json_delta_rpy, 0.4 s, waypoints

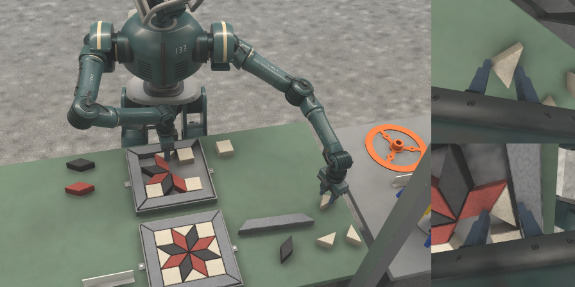R 261 2 54, 0 0 -100, -99 -16 0, 46. L 481 588 44, 0 0 -100, 89 46 0, 39. Base. Camera 1531 1 1584, -65 10 -76, 8 100 6

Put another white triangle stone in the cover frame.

{"right": {"position": {"x": 4.4, "y": -10.8, "z": 28.1}, "rotation": {"roll": 0.0, "pitch": -0.1, "yaw": 0.7}, "grip": 0.51}, "left": {"position": {"x": -1.6, "y": -7.5, "z": 46.6}, "rotation": {"roll": 0.0, "pitch": -0.1, "yaw": -1.5}, "grip": 0.25}}
